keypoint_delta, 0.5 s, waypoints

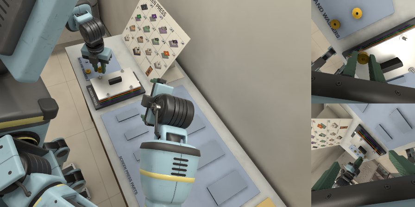R 35 531 364, -22 73 65, -20 61 -76, 110. L -180 685 616, 0 100 1, 98 0 -21, 25. Base. Camera 1631, 9 83 55, 99 -10 0

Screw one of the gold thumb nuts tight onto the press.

R500499500 L497501487495501506504501491 B500500500
